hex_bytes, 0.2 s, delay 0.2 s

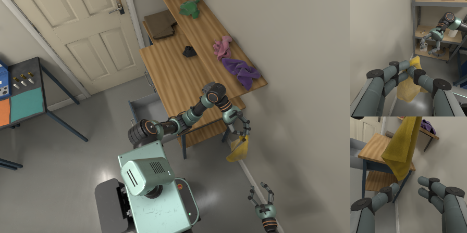R 346 1077 122, -5 29 96, 88 -45 18, 34, tips 0 -26 145, 12 25 146, -12 25 146. L 268 897 345, 57 57 -59, -76 12 -63, 0, tips 0 6 145, 12 -6 146, -12 -7 147. Base. Camera 2148, -6 90 44, 100 6 0

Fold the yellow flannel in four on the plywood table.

8448448447708778A7BC08008008008008008008008008009AB7B07B38078DD8E0FFF800800800800800800800800800800800800
